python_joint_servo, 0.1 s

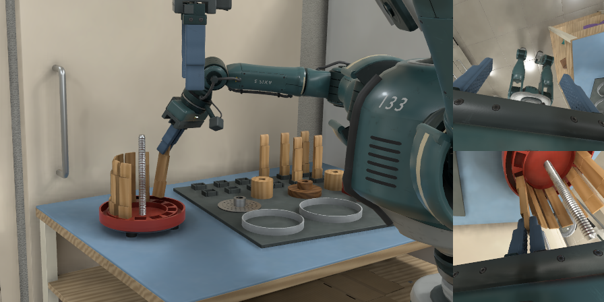R joints 100 99 -95 101 -104 65 -141, 425 -587 166, 50 -20 -84, 54 83 13, 6. L joints 151 25 -119 87 -38 97 -130, 398 125 415, 0 0 -100, 0 -100 0, 110. Torso joints 397. Base. Camera 439 963 508, -10 -97 -22, -100 10 2
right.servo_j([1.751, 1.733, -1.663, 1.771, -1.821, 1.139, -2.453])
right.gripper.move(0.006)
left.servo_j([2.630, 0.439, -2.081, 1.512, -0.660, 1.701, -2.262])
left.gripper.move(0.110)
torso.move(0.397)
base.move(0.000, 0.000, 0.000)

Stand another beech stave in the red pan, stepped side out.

right.servo_j([1.749, 1.737, -1.667, 1.768, -1.814, 1.128, -2.456])
right.gripper.move(0.000)
